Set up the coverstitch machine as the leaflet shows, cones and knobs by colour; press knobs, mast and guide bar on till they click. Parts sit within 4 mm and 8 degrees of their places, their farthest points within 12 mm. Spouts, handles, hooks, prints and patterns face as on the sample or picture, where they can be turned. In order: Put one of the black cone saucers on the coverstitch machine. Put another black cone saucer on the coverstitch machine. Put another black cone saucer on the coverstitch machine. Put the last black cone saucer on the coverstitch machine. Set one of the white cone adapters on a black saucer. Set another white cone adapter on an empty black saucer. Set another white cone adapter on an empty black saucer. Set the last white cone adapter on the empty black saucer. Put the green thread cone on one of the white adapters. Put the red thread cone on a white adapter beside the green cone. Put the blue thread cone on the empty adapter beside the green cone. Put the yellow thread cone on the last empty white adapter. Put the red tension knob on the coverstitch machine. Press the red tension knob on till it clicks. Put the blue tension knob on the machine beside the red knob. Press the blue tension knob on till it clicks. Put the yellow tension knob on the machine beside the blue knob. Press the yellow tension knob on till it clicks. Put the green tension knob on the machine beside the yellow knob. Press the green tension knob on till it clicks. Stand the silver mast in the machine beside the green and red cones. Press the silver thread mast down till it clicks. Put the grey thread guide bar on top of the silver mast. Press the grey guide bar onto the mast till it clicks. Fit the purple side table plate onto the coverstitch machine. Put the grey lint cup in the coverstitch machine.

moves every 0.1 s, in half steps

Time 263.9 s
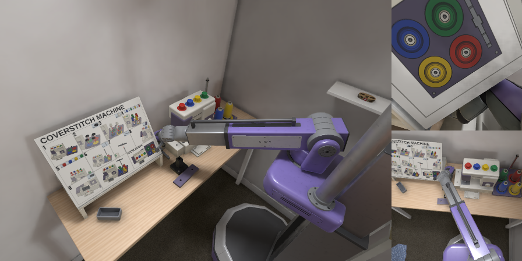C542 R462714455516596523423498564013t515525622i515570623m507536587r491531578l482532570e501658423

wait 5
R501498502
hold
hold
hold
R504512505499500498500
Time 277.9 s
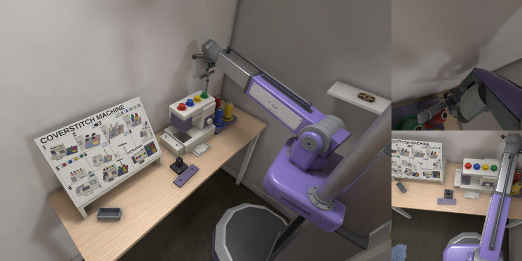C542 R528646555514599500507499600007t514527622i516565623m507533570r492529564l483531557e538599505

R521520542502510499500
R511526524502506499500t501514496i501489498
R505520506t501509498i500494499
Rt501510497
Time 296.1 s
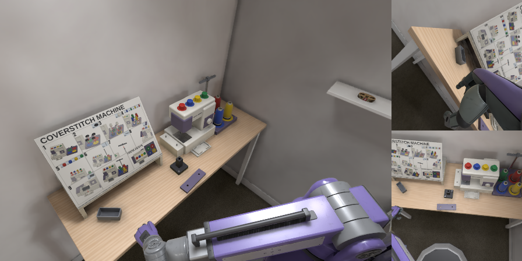C542 R468714328523593528422500563035t515510622i515585623m506537587r492532578l482532570e504657302

hold
hold
R500500523495500504500
R500500551490498510500
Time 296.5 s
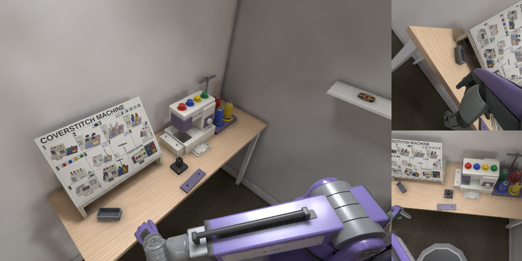C542 R468714331522594527422500563035t515510622i515585623m506537587r492532578l482532570e504657303

R498500585481496515500
R500500607475496520500
R504500622470496521500
R509498625468496520500
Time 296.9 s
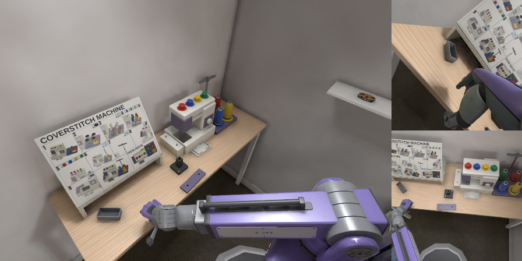C542 R467715351510599510420502560035t515510622i515585623m506537587r492532578l482532570e509655324

R517492622466498519500
R525488620468498520500
R537482618468500520500
R549480614469500522500
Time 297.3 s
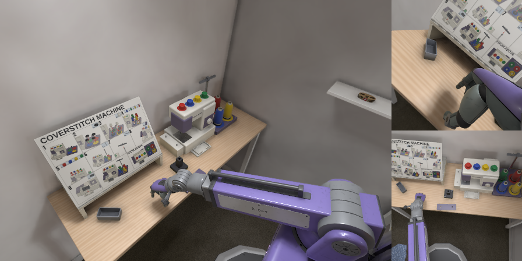C542 R472712373497599487419505559035t515510622i515585623m506537587r492532578l482532570e517653352

R563478606469502525500
R573478600469502525500
R582478591470502526500
R589482585471502528500
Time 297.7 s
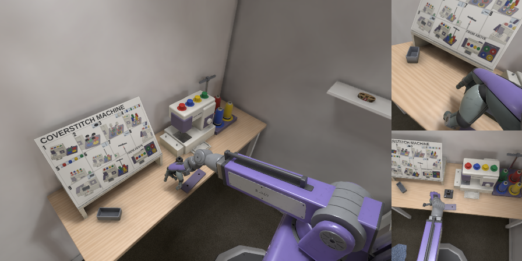C542 R486708392480592467419504559035t515510622i515585623m506537587r492532578l482532570e534653375

R596492577473504527500
R601504571476506524500
R601520563477506523500
R593536554479506519500
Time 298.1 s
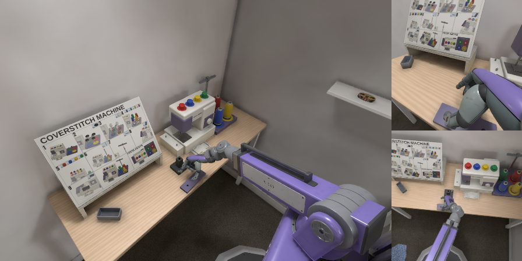C542 R504709405464581453421500562035t515510622i515585623m506537587r492532578l482532570e555659391

R567548537487504513500
R539550520492502506500
R516534508
hold
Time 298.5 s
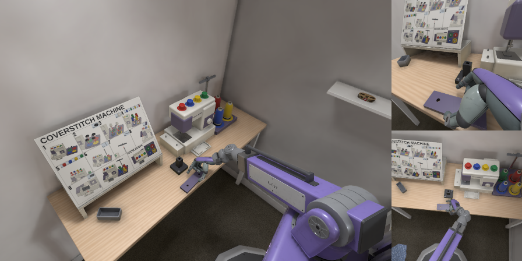C542 R511717409459576450422500563035t515510622i515585623m506537587r492532578l482532570e564669398

hold
hold
hold
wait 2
R499500498
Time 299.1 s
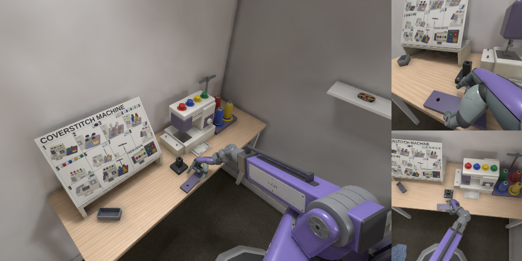C542 R511717409460577450422500563035t515510622i515585623m506537587r492532578l482532570e564669398

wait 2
R502498499
hold
R502500499
R502514499
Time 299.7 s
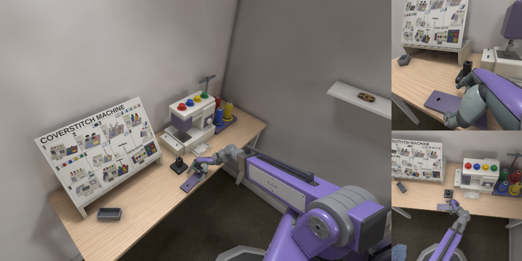C542 R511718408460577450422500563035t515510622i515585623m506537587r492532578l482532570e563669398

R503528498501502502500
R503534498
R503532498t500501500i500499500
R502520499t500505500i500495500
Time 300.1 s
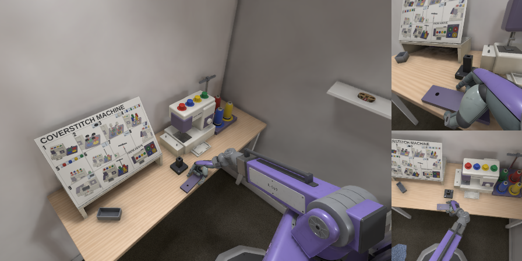C542 R511724408459577451423499563035t515511622i515584623m506537587r492532578l482532570e564675397

R502512499
Rt500505500i500494500
Rt500507500i500494500
Rt499508500i499495500
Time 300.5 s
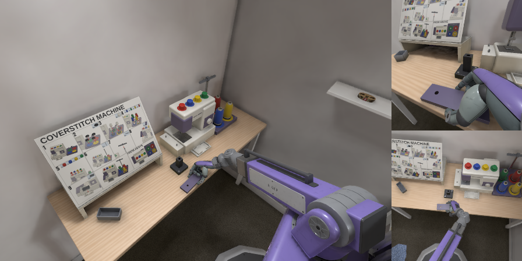C542 R512724408459577452423499563026t516516622i516578623m506537587r492532578l483532570e564675397

Rt499501500i499499500
Rt500507498i501488499m500499498r500499498l500500499
Rt501518495i503476496m501498496r500499496l501499497
Rt502527492i504468493m501498496l501499496
R500500497t502528492m500498496r500499496l501499496
R500492497t502530491i503469492m500498496r500499496l501499496
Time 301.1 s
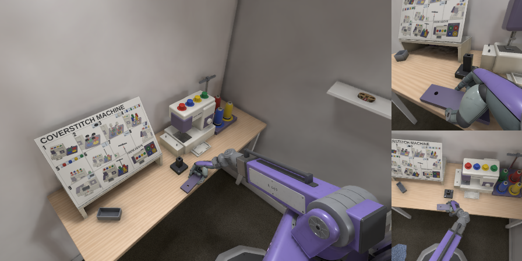C542 R512724408460578451422499563023t516517622i516575623m506534582r492530575l484531565e564675397

R499484498m500498496r500499496l501499496
R500476500m500499496r500499496l501499496
Rm500499496r500499496l500500497
R502490499m500499496r500499496l500500497
